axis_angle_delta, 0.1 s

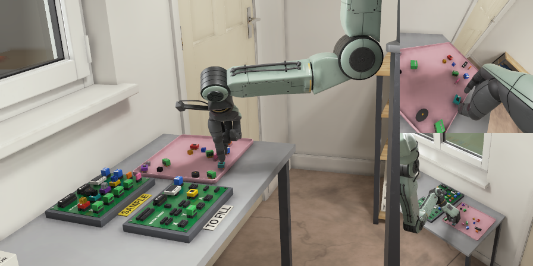R 412 159 55, 1 -2 -100, 61 -79 2, 17, tips 19 31 148, 20 82 150, 8 52 89, -13 49 80. Camera -623 1045 576, 75 -58 -32, -64 -77 -9

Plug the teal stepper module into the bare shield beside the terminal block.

position: 0.1 0.0 -0.2; rotation: -0.34 -0.74 -0.58 0.5; gripper: 1.7; thumb: 0.0 0.0 0.0; index: 0.0 -0.1 0.0; middle: 0.0 0.0 0.0; ring: 0.0 0.0 0.0
